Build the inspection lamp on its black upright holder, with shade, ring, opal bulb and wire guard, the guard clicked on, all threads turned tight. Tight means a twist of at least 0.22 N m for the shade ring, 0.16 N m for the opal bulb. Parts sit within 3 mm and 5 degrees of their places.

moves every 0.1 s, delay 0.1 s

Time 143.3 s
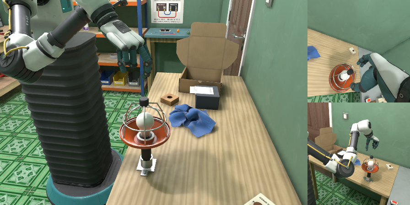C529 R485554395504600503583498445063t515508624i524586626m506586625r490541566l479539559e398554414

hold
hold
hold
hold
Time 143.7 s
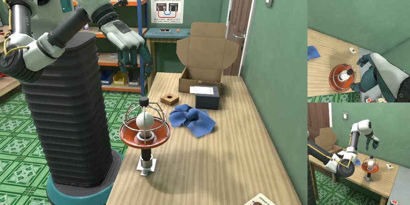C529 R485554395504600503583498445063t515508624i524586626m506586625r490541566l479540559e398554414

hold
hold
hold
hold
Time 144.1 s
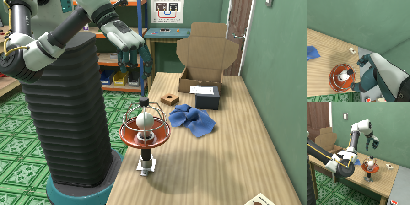C529 R485554395504600503583498445063t515508624i524586626m506586625r490541566l479540559e398554414

done
